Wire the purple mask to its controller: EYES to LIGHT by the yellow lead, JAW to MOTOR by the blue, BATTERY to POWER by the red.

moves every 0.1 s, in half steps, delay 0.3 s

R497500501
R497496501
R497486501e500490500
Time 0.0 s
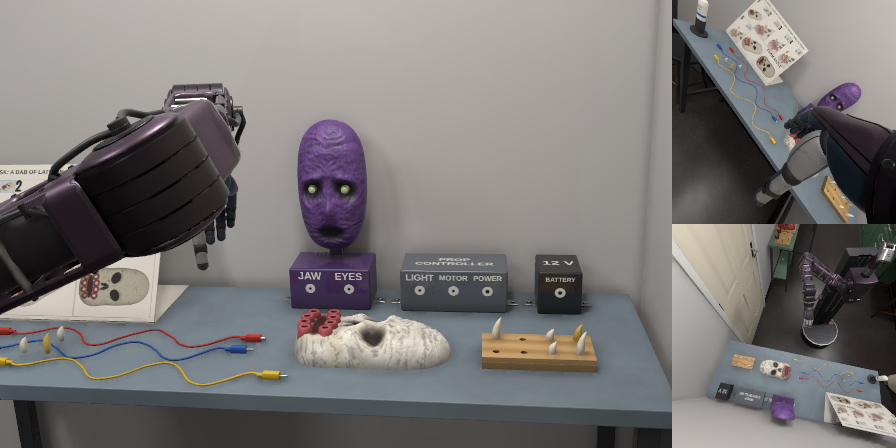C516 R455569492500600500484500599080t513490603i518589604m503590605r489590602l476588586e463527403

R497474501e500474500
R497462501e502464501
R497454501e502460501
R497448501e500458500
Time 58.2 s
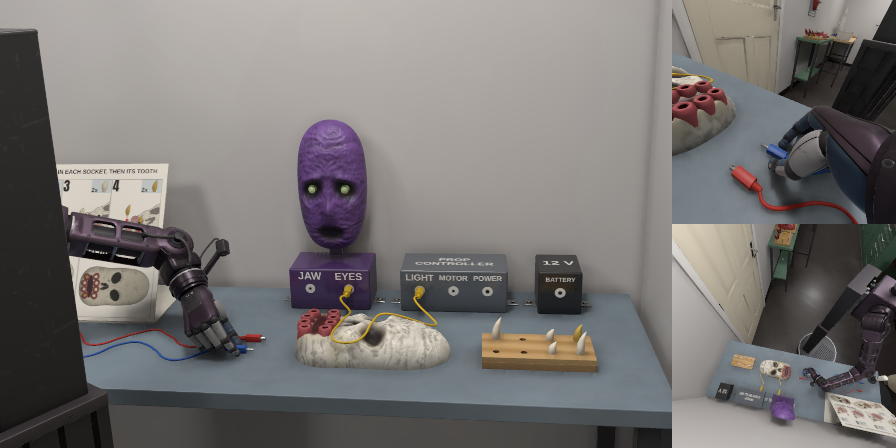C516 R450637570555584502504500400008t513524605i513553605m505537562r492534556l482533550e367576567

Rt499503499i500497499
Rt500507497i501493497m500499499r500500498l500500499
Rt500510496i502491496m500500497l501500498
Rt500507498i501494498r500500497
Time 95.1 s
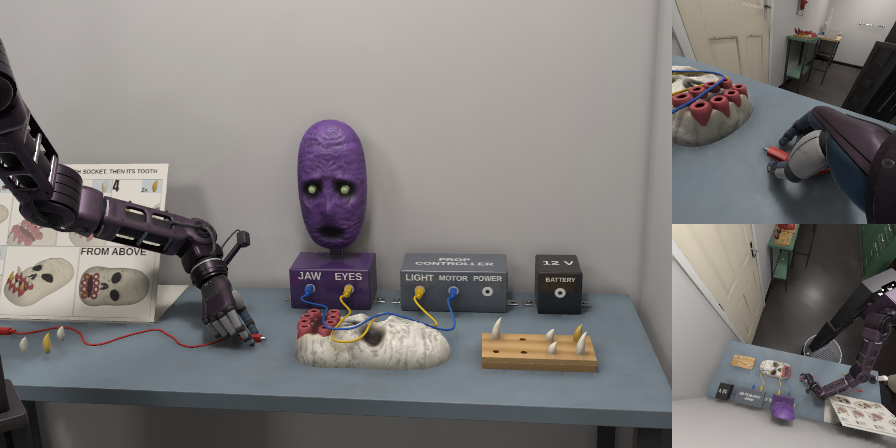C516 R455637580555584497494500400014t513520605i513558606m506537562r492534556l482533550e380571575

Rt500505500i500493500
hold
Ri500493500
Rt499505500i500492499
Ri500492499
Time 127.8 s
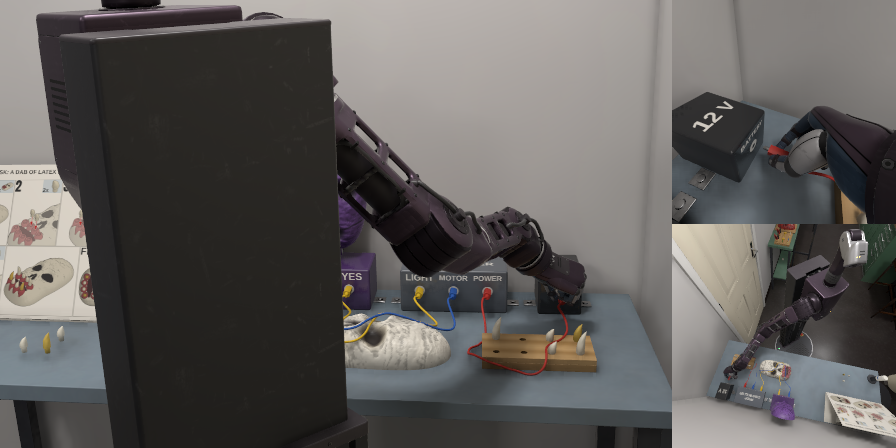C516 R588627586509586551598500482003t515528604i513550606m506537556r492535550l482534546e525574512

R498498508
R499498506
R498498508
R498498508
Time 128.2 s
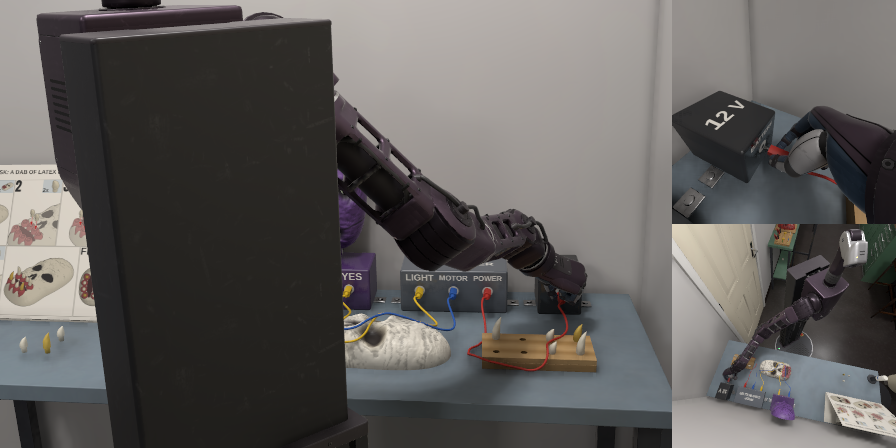C516 R589628590506585552599500489003t515528604i513550606m506537556r492535550l482534546e526573515

R498498508
hold
hold
hold
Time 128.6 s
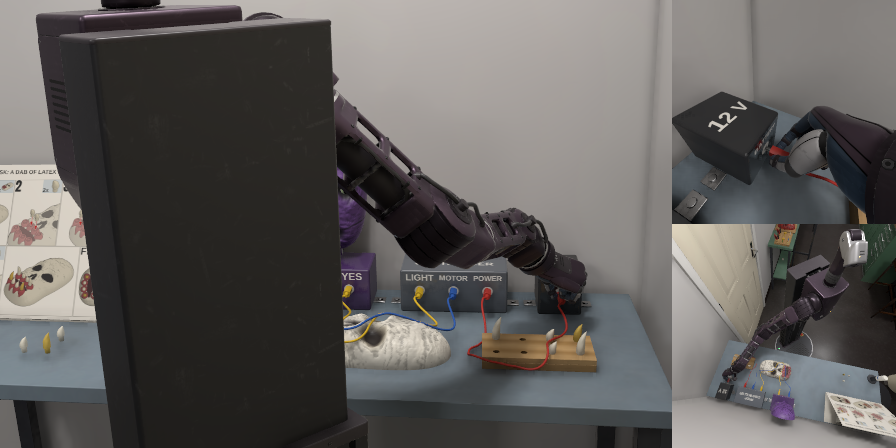C516 R589628591506585552599500489003t513528604i513549606m506537556r492535550l482534546e526572516

Rt501508498i501491497
Rt502516495i503483493
R496500505500502500500t503526489i505474487m500500499r500500499l501501499
R494500508500506500500t505532483i507468480m500500498r500501498
R494498513500508500500l500501498
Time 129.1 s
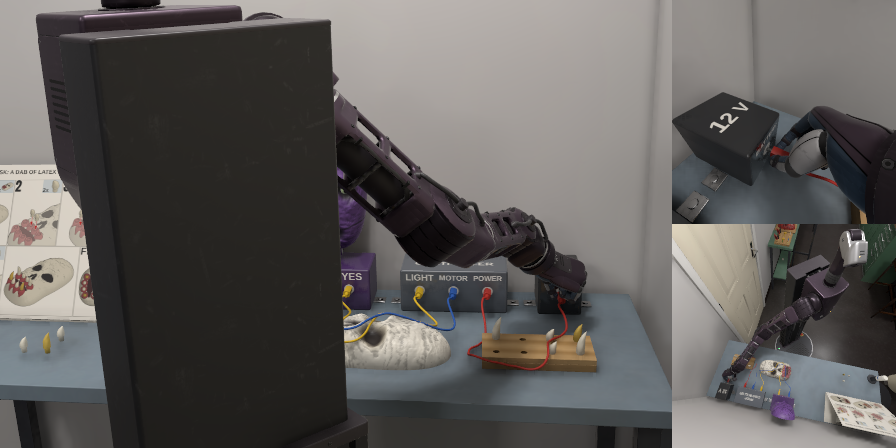C516 R589628591506585552599500489002t513528604i513549606m506537556r492535550l482534546e526572517

R494498513500508500500t505532483i507467479m500500498r500501498
R493498514
R494500517m500500498l500500499
R494500517
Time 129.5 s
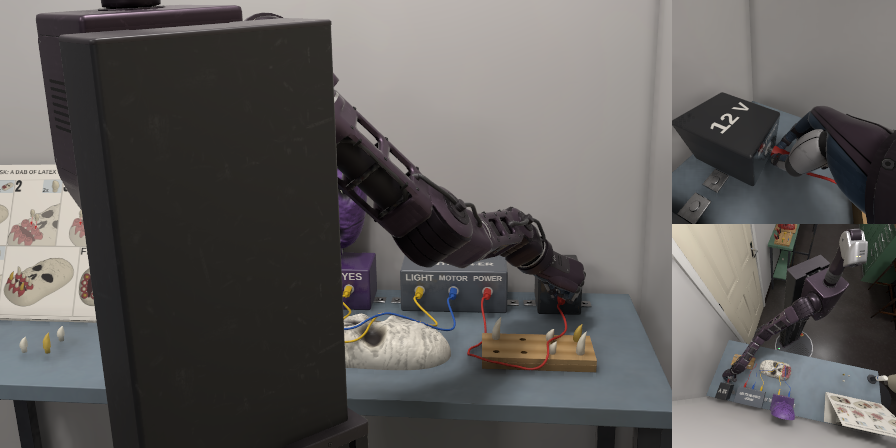C516 R589628592507586551599500485000t513530604i513549605m506537555r492536549l482535544e525573518

R493498519
R493498519
hold
R494500517t508530484i508467480
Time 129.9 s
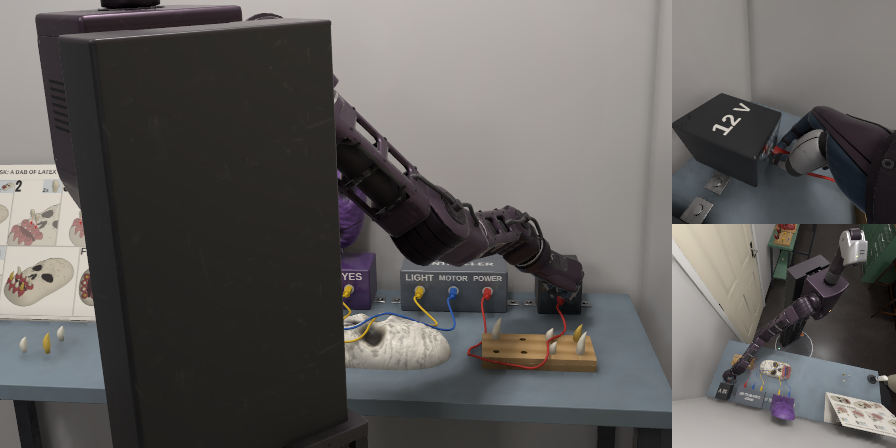C516 R589628592509586550598500483000t512531604i513549605m506537553r492536547l481535543e524573520

hold
R494500517503498499500
hold
Rt505531483i507467480
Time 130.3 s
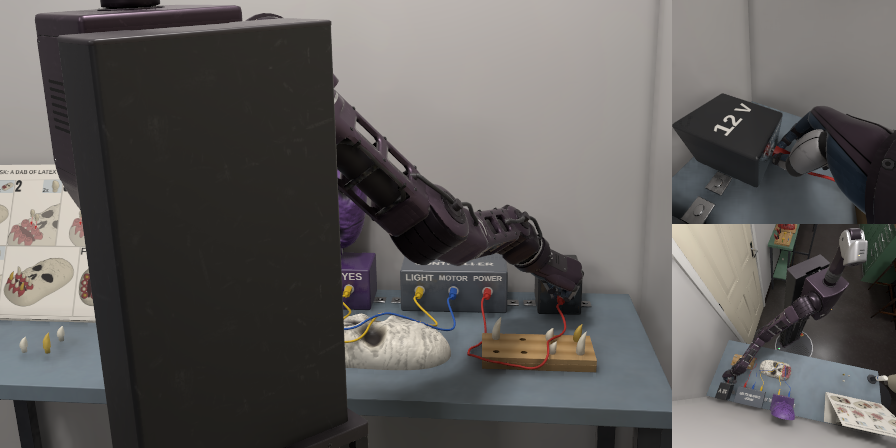C516 R589628593509586550598500482000t512531604i513549605m506537553r492536547l481535543e524573521

R494500513t502517493i503482492
R496498505503498499500t501500500i500499500
R495500497504498500500t501497500i500501500
R494500493t501495500i500502499
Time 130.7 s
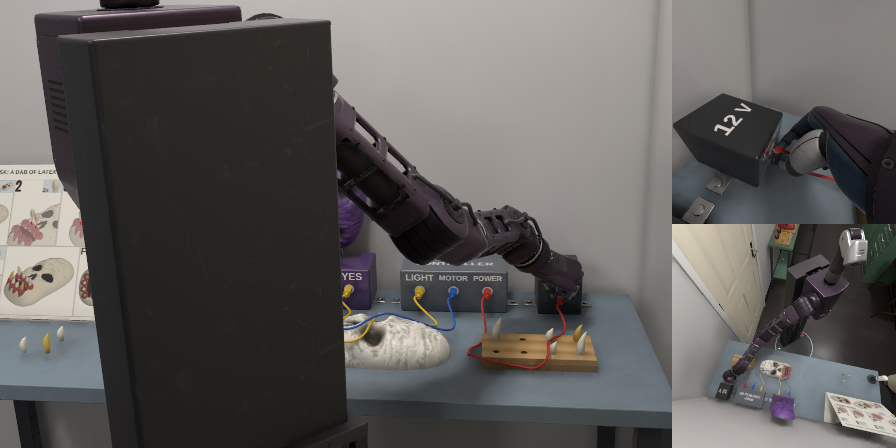C516 R589628593509586551598500483000t511531604i513550606m506537553r492536547l481535543e524573521

R495502478503498499500i500501499
R494504457503498499500t500497500e504506453
R495502455503500499500
R499500475m500499504r500500501l500500502
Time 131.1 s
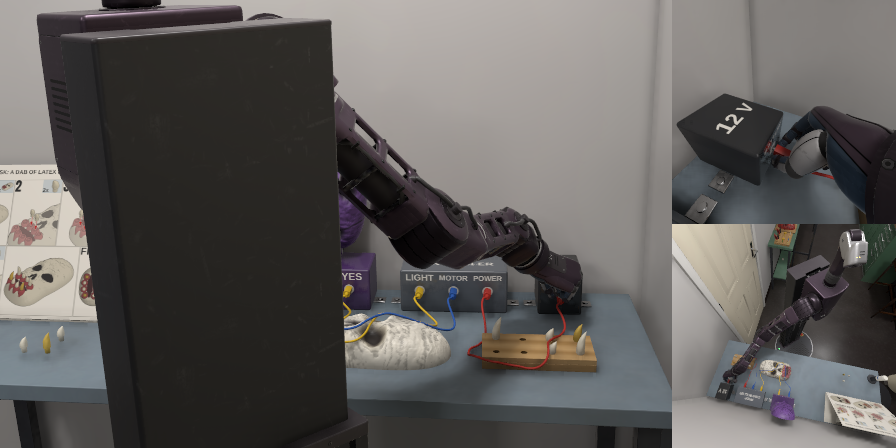C516 R588629592509585553599500484005t512528603i513554605m506537553r492536547l481535543e524574517

Rt501499501m500499503r500497503l500499503
Rt501499501m499499506r500498505l501498504
Rr500499503l501499504
Rt500504500i500495500m499501506r500500505l501499504
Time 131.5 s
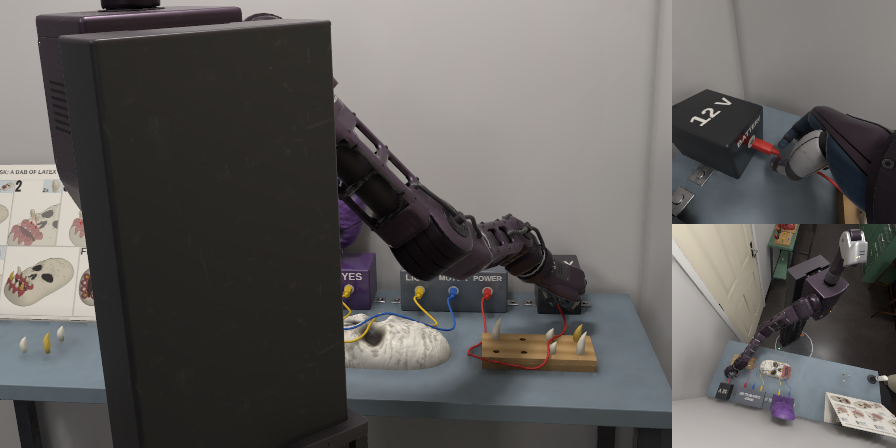C516 R588629585509584554599500484006t512526604i513554605m506537554r492536548l481535544e524575511

R496498500m500501504
R496500503t500505500i501495500
Rt500504500i501495500
Rt500504500i501495500
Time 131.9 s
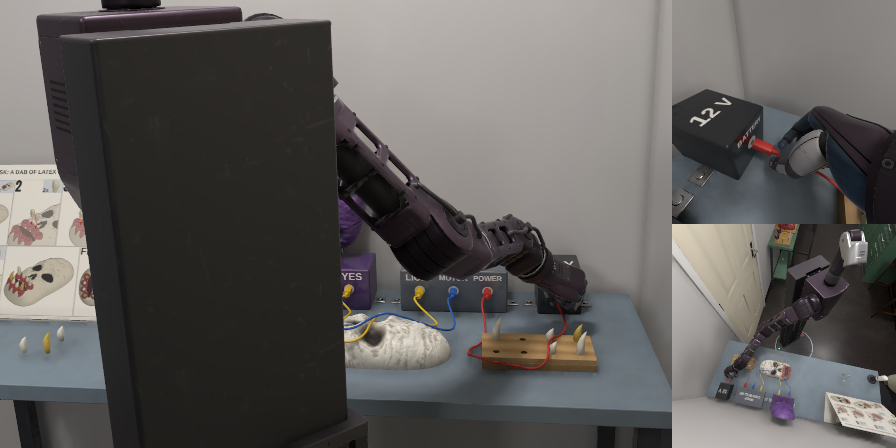C516 R588629585509584554599500484004t513527604i513552606m505536561r492534554l482533549e524575511

Rt500504500i500497500
R497498501t500505500i500500499
Rt500506499
R498498504t500507499
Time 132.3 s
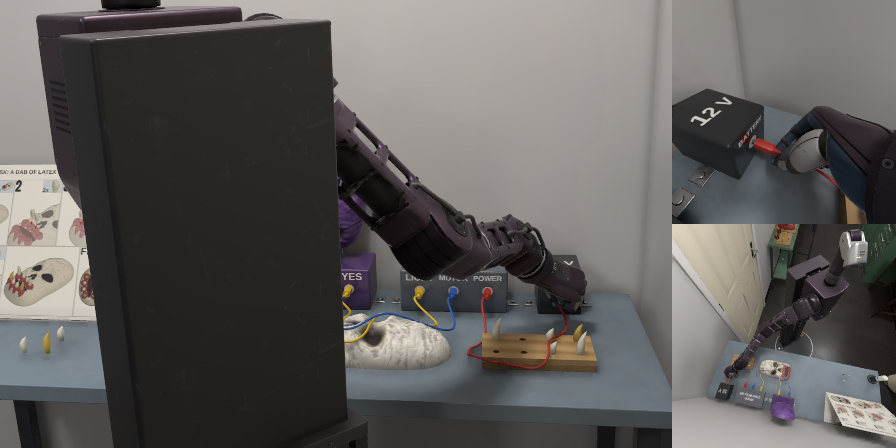C516 R588629586509584554599500484000t512530605i514548606m505537562r492534555l482533550e524575511

R497498505t500507500
R496496509t501506499i501495499
R495494515t503516493i503484494m500500498r500500498l500500499
R494494517t505526487i505473488m500500497l500500498
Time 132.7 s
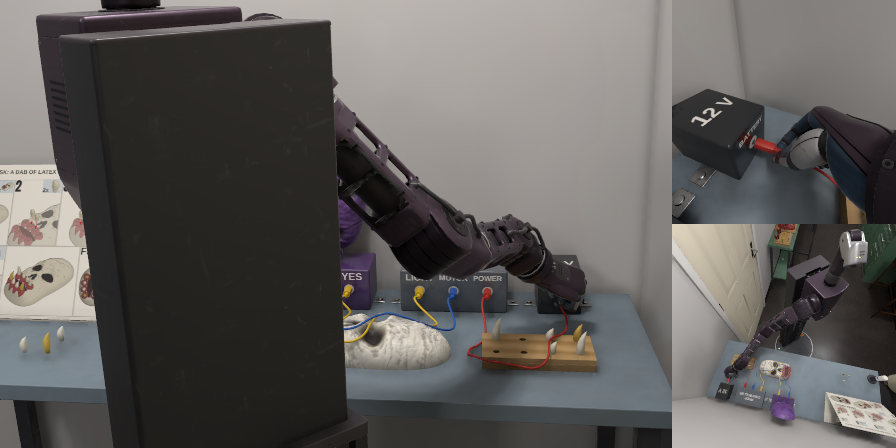C516 R588629586509584554599500484000t511534605i513550606m505537562r492534555l482533550e524575512

R493494523t505529485i505470485r500500497l501500498
R492494527m500500497l501500498
Rt506526487i506470485r500500498l501500498
R491494524m500500497r500500498l500500498
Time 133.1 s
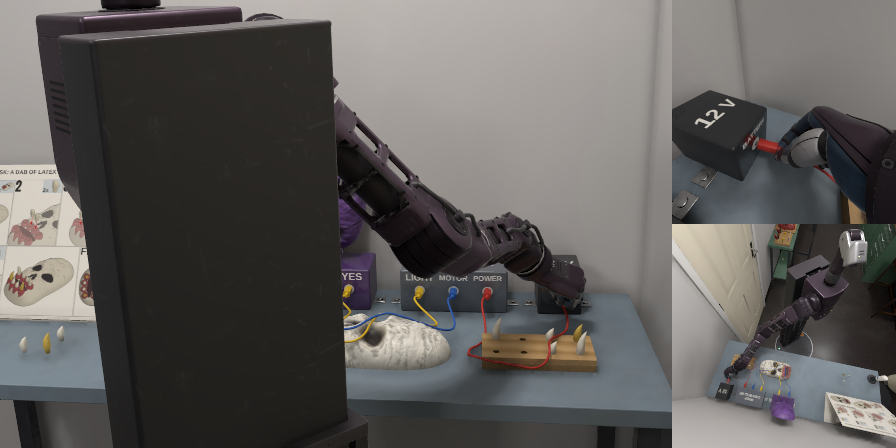C516 R588629587509584553599500483000t510538604i513550606m505537560r492534554l482533548e524575513

Rr500500498l500500498
hold
Rm500500498r500500498l500501498
hold
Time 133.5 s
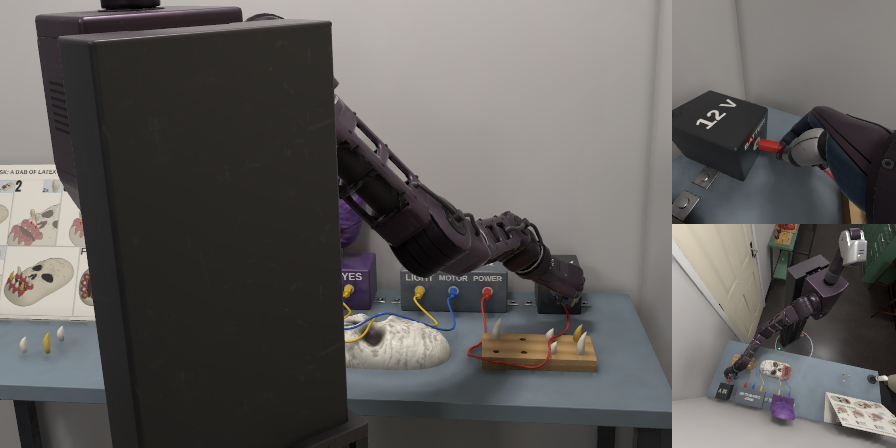C516 R588629587510585552598500482000t509540603i513552606m505537557r492533551l483533546e524575514

hold
R491496524m500500498r500501499l500501499
R488496525
R486498524
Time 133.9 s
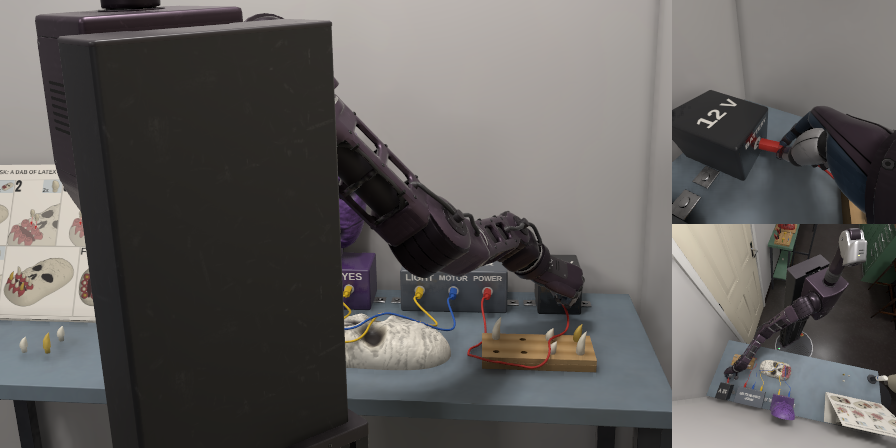C516 R588629587510585552598500482000t509540603i513552606m505537555r492533549l482534544e524575514

hold
R491496520m500500499r499501499l500501499
R488498521
hold
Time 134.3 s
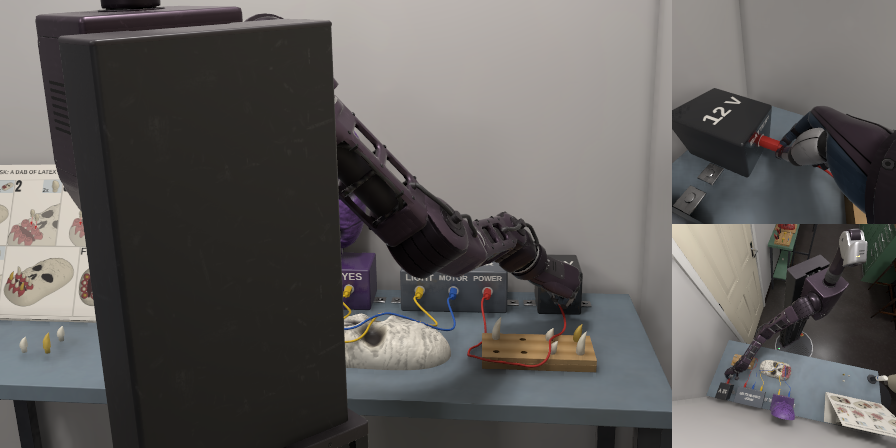C516 R586629588510585552598500482000t511540604i513552606m505538554r492534548l482534543e523575515

R488498521
hold
hold
hold
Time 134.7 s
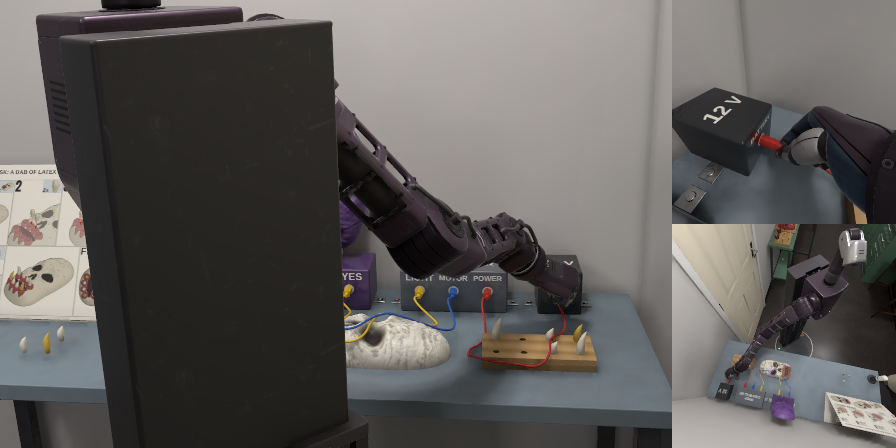C516 R586629588510585552598500482000t511541603i513552607m505538553r491535547l482535543e523576515

R494498508t504518490i506471487r500501500l500500501
R498498499t502501498i502487495m500499503r500500503l501499503
R496494494t501480501i500507499m500499507r500499507l501498505
R495484491t500473501i500514499m500499508
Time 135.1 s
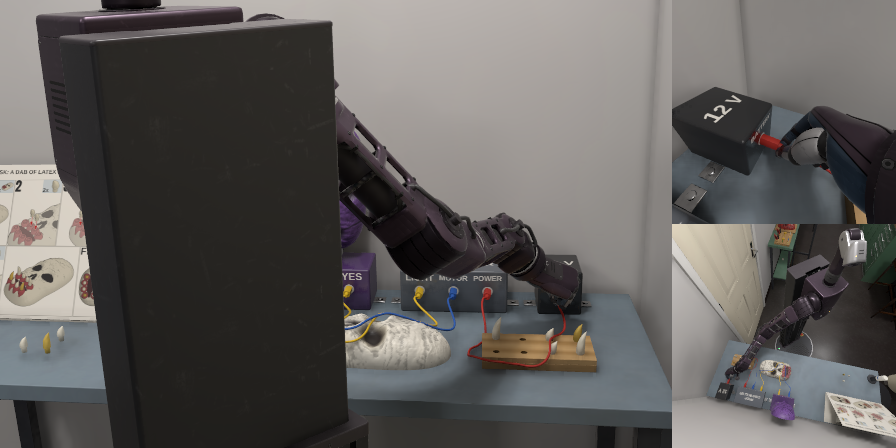C516 R586629588510585552598500482000t511541603i513552607m505538553r491535547l482535543e523576515

R494460488t500473500i500516499r500500502
R494436484t500486500i500511499r500500502l500500501
R486412473500496500500i500503500m500500501l500500501e524478445
R474398461500492500500e526470426
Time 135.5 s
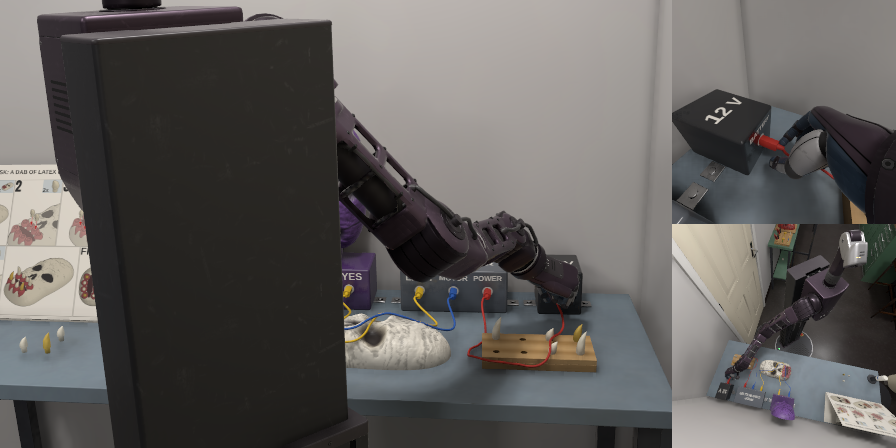C516 R586627588509584553599500484014t513521605i513561605m505536560r491534553l482533547e523576512

R453412440500482500500t500501500r500500501l500500501e516470401
R433436422500472500500i500499500l500500501e498470382
R418456410500466500500e486466371
R418470412502466501500e476460378
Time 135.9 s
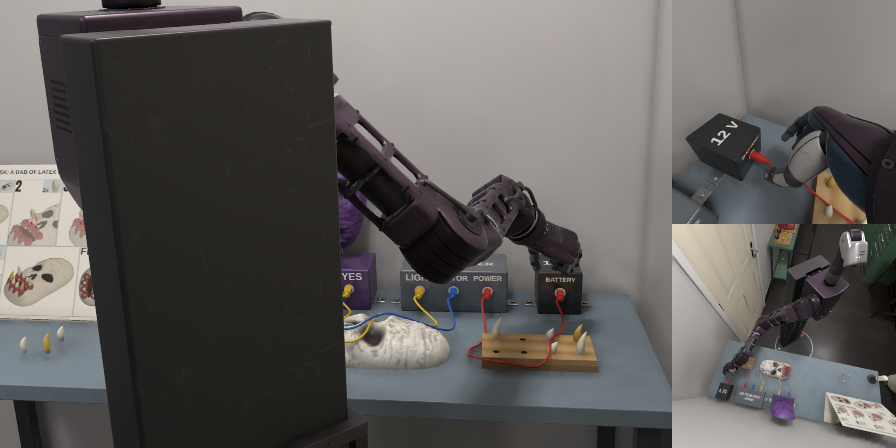C516 R582609581507584554599500487026t513512604i513567605m505536562r491534555l482533549e527572500

R432480428501474503500e476464405
R451488448499484502500e480472435
R469494472500490500500e487482463
R482498487
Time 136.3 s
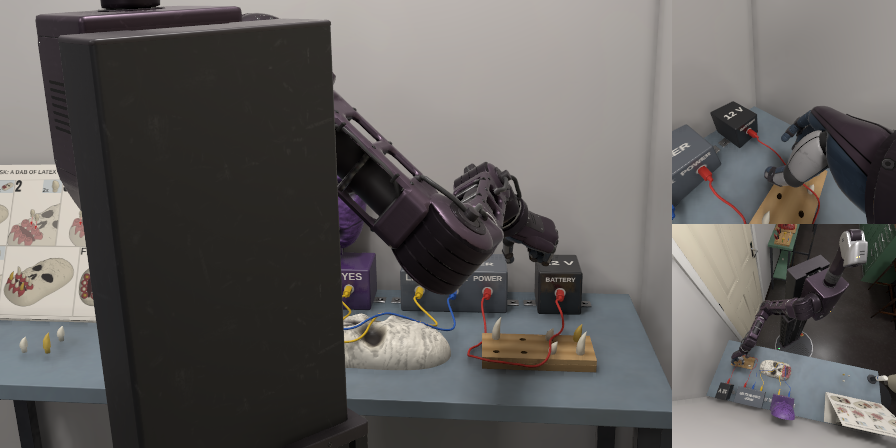C516 R566601563495584554600499509025t513513604i513566605m505536562r491534555l482533549e524565475

R492500494
hold
hold
hold
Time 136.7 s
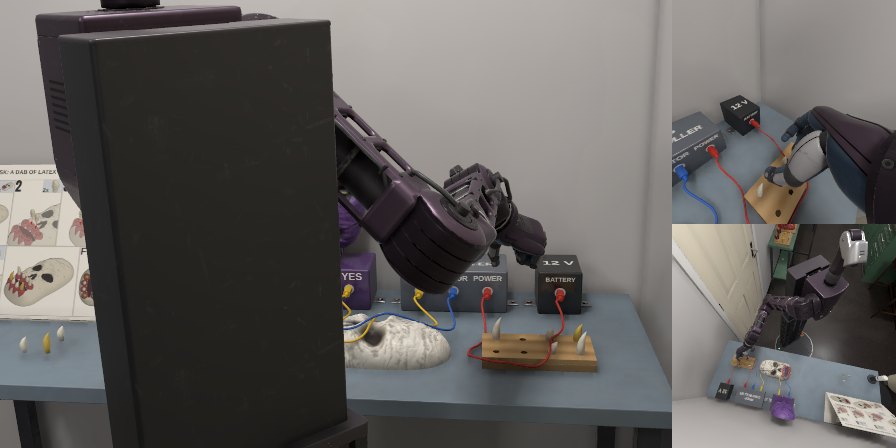C516 R561599557492584554599499515025t513513604i513566605m505536562r491534555l482533549e521561465

hold
hold
hold
hold
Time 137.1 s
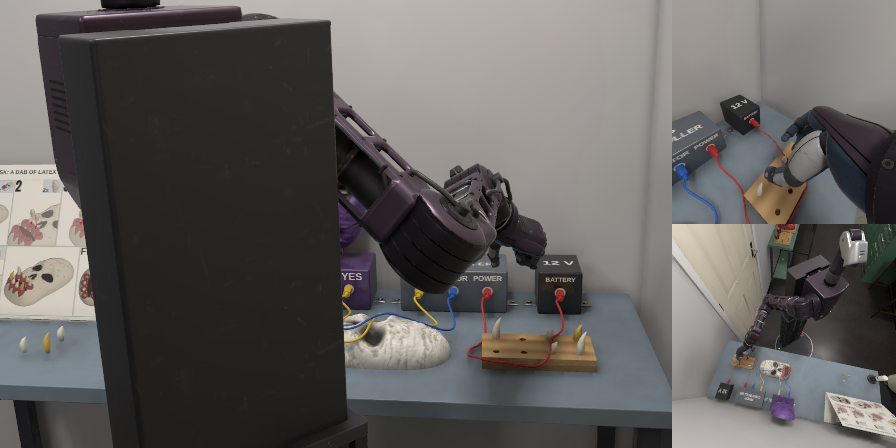C516 R561600557492584554599500515025t513513604i513566605m505536562r491534555l482533549e521561465

hold
hold
hold
hold
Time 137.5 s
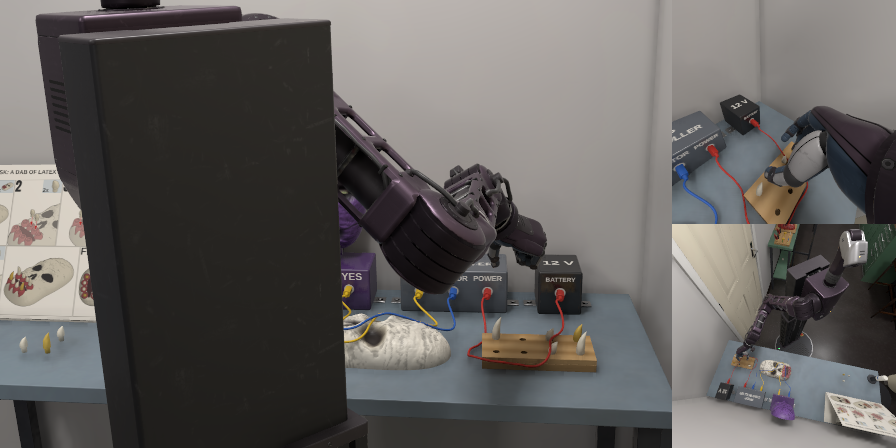C516 R561600557492584554599500515025t513513604i513566605m505536562r491534555l482533549e521561465

done
